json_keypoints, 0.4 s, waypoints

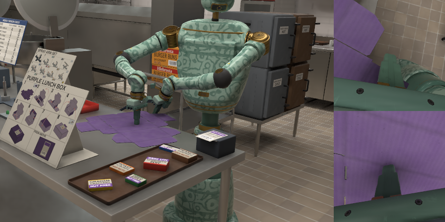R 458 -228 914, 0 0 -100, 99 -14 0, 0. L 226 -243 898, -15 -48 -86, -95 31 0, 0. Base. Camera 2042 631 1498, -88 -39 -28, -42 91 4
{"right": {"points": [457.3, -228.5, 1034.1, 447.8, -226.6, 914.0, 467.6, -229.4, 914.1]}, "left": {"points": [244.6, -185.3, 1001.8, 216.9, -240.0, 898.2, 235.9, -246.1, 898.3]}, "base": [0.0, 0.0, 0.000]}

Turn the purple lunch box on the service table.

{"right": {"points": [457.2, -228.8, 1032.5, 447.7, -227.0, 912.5, 467.5, -229.7, 912.6]}, "left": {"points": [256.3, -104.9, 1012.3, 236.7, -131.0, 896.4, 255.9, -137.4, 896.3]}, "base": [0.0, -0.1, 0.000]}
